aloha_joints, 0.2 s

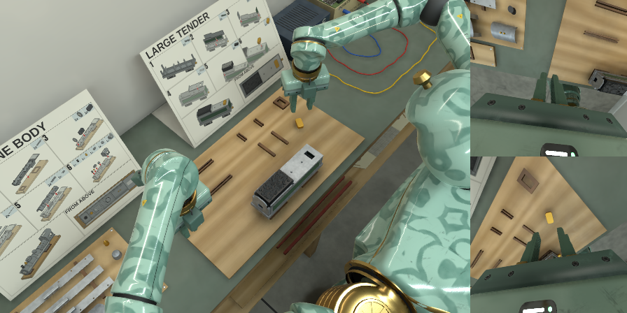R joints 113 36 -108 100 -109 94 -113, 499 -167 105, 0 0 -100, -56 -83 0, 34. L joints 117 64 -97 119 140 -116 94, 419 290 179, 0 0 -100, 1 -100 0, 10. Torso joints 295. Base. Camera 88 438 948, 42 -36 -83, -71 -71 -4
[2.039, 1.116, -1.689, 2.081, 2.443, -2.018, 1.645, 0.09, 1.965, 0.626, -1.890, 1.748, -1.894, 1.632, -1.965, 0.31, 0.295, 0.000, 0.000, 0.000]

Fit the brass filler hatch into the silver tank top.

[2.039, 1.117, -1.689, 2.080, 2.443, -2.019, 1.644, 0.09, 1.889, 0.629, -1.920, 1.730, -1.940, 1.555, -1.975, 0.31, 0.295, 0.000, 0.000, 0.000]
